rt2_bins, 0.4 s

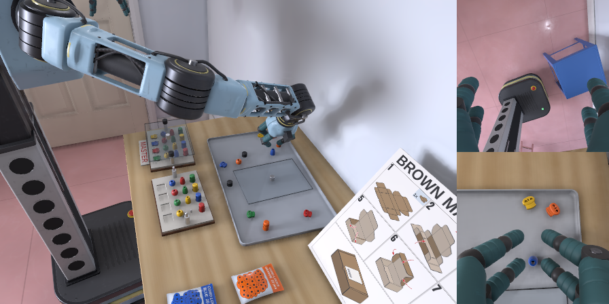R 568 -293 59, 10 49 -87, 98 -20 0, 17, tips 19 -17 131, 19 17 131, -19 17 131, -19 -17 131. L 276 478 247, 0 0 -100, 93 -38 0, 112, tips 19 66 131, 19 -66 131, -19 -66 131, -19 66 131. Base. Camera 99 -921 660, 34 68 -65, 90 -45 1

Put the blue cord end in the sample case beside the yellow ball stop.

0 128 128 111 127 127 128 211 128 128 128 128 128 128 128 128 128 128 128 128 128 128 128 128 128 128 0 128 128 128 128 128 128 128 128 128 128 128 128 128 128 128
